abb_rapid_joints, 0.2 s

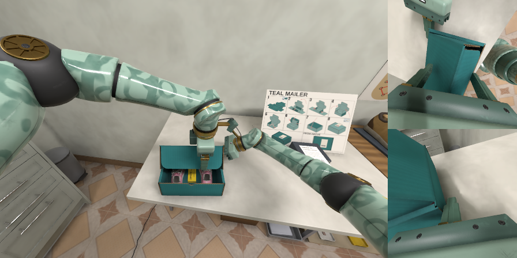R joints 63 27 -66 55 -81 63 -94, 611 -93 892, 17 80 -57, 98 -20 1, 0. L joints 120 0 -118 87 -94 74 -31, 483 -33 1023, 17 0 -99, -99 -1 -17, 91. Torso joints 347. Base. Head 0 38. Camera 149 0 1396, 79 0 -62, 0 -100 0
T_ROB_R: MoveAbsJ [63.4,26.6,-66.4,55.5,-80.9,62.7,-94.2], vmax, fine, tool0;
T_ROB_R: g_MoveTo 0.0;
T_ROB_L: MoveAbsJ [119.6,0.5,-118.5,87.3,-94.1,74.4,-30.9], vmax, fine, tool0;
T_ROB_L: g_MoveTo 91.3;
Set_torso [347.2];
Set_base [0.0,0.0,0.0];
Set_head [-0.1,37.9];

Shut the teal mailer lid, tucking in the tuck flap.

T_ROB_R: MoveAbsJ [63.3,26.6,-66.4,55.7,-80.9,62.6,-94.0], vmax, fine, tool0;
T_ROB_R: g_MoveTo 0.1;
T_ROB_L: MoveAbsJ [122.9,-1.5,-123.4,99.2,-110.5,66.1,-7.1], vmax, fine, tool0;
T_ROB_L: g_MoveTo 71.4;
Set_head [0.0,38.0];
